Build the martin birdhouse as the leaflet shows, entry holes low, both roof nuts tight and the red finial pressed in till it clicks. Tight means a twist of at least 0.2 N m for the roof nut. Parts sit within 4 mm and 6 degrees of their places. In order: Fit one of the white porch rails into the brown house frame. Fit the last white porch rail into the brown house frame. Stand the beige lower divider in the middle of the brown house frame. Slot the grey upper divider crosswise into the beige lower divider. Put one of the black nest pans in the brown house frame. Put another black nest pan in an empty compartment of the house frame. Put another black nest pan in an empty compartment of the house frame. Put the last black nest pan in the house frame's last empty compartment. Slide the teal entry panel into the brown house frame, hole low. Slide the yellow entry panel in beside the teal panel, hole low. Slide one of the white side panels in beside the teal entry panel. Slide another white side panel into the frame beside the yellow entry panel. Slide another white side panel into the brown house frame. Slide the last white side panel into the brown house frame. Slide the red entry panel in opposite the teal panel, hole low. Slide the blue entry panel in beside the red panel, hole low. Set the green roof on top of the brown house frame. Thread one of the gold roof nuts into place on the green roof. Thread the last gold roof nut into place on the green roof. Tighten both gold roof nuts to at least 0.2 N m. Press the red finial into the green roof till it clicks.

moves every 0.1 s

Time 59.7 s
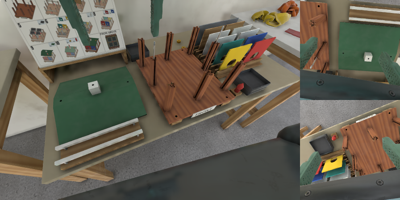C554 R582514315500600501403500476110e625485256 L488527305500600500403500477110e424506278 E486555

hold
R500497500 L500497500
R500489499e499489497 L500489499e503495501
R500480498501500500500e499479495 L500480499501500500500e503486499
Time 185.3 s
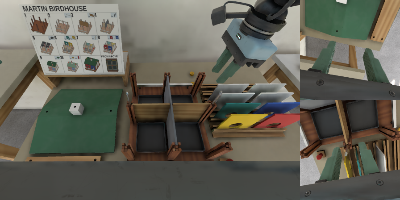C555 R554564316486599500499499600032e623511271 L398553312500600500501500400050e360523250 E500556

R553501503500501493500e520508479
R553503503500501491500e516506481
R553509503499500492500
R550516503500500494500
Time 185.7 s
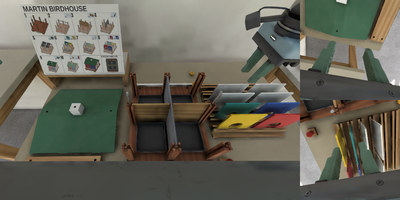C555 R577566317496600500499500600032e631515262 L398553312500600500501500400050e360523250 E500556

R543527502500500496500
R534536502
R523542502
R514544501e505512495
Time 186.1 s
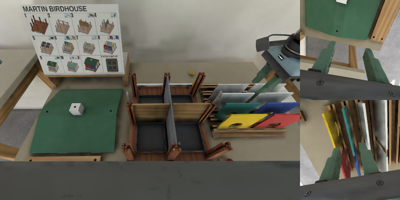C555 R592581318499600500499500600032e637524256 L398553312500600500501500400050e360523250 E500556

R506539500
R502531500
R500518499
R500505500
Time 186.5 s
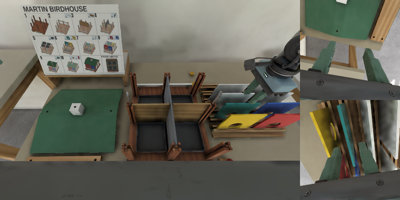C555 R594595318500600500499500600032e637528256 L398554312500600500501500400050e360523250 E500556

hold
hold
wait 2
R499513498
R498526496500500501500
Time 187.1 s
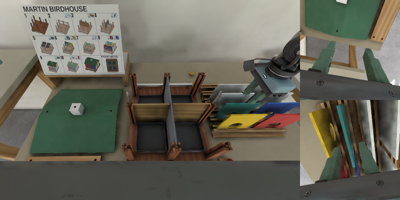C555 R594595318500600500500500600032e637528256 L398554312500600500501500400050e360523250 E500556

R499530497
R500528499
R499523499
R499517500
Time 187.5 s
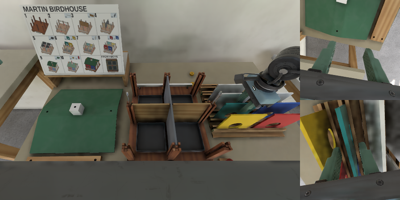C555 R594609317499600500500500600032e637532258 L398554312500600500501500400050e360523250 E500556

R500509500
hold
hold
R500499500500500500468
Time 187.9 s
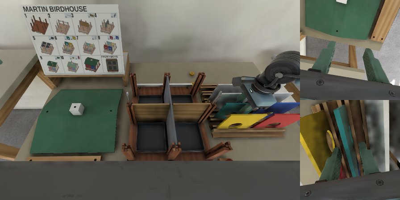C555 R594611317499600500500500600032e637533258 L398554312500600500501500400050e360523250 E500556

hold
R500500500
hold
hold
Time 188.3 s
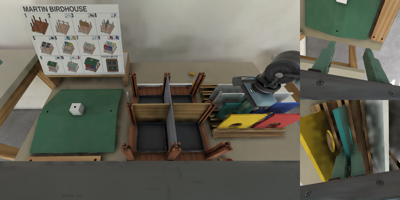C555 R594611317499600500500500600006e637533258 L398554312500600500501500400050e360523250 E500556

hold
R500498500
R500487500e500493499
R500472500
R500460500
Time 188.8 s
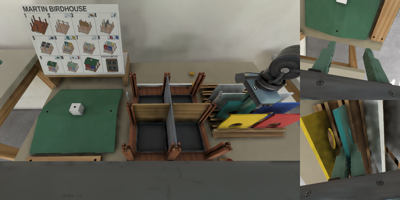C555 R594605316499600500500500600006e637531257 L398553312500600500501500400050e360523250 E500556

R500454500
R500451501
R498450502e498483498
R492451503e494479504
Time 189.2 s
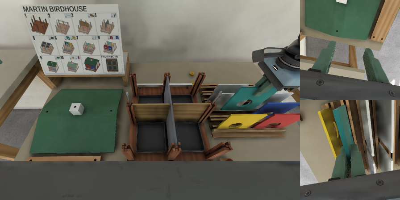C555 R593584317499600500500500600006e638525254 L398553312500600500501500400050e360523250 E500556

R485452505
R475459509
R466467512
R459476514
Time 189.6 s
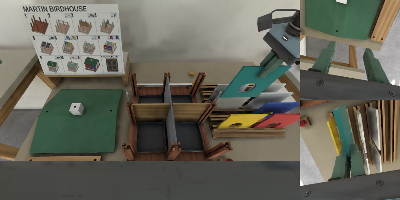C555 R583565320499600500499500600006e632516262 L398553312499600500501500400050e360523250 E500556

R454485516500501500500
R452494517e468482530
R452498517500500500500
R452499517
